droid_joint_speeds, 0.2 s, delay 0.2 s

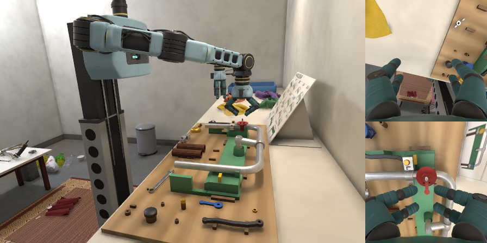R joints 79 -9 -97 40 -93 78 -128, 543 48 119, 0 0 -100, 100 -3 0, 25, tips 19 -21 109, 19 20 109, -19 20 109, -19 -21 109. L joints 79 80 -92 114 -97 79 -40, 405 359 161, 0 0 -100, 26 -96 0, 97, tips 19 57 131, 19 -57 132, -19 -57 132, -19 58 132. Torso joints 748. Base. Camera 596 -900 364, -30 92 -26, 95 30 -6

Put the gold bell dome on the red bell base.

[0.09, 0.98, -0.02, 1.25, -0.07, 0.00, 1.19, 0.78, 0.000, 0.000, 0.000, 0.000, 0.000, 0.000, 0.000, 0.000, 0.000, 0.000, 0.000, 0.000, -0.12, -0.19, -0.02, 0.41, -0.24, 0.01, 1.30, 0.41, 0.000, -0.033, 0.003, 0.000, 0.030, 0.003, 0.000, 0.030, 0.003, 0.000, -0.032, 0.004, 0.000, 0.000, 0.000, 0.00]
